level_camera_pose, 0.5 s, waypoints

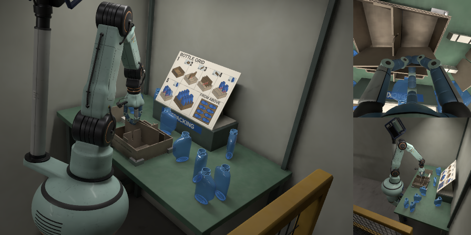R -132 688 1360, 4 100 1, -37 0 93, 0, tips 0 -7 145, 5 2 145, -9 5 145. Base. Camera 805, 4 43 90, 99 -10 0
R467672590504600501463500593000t500500500i500500500m500500500 B500500500

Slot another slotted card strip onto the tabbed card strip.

R467676590504600501463500593011t500516490i479489484m522488484
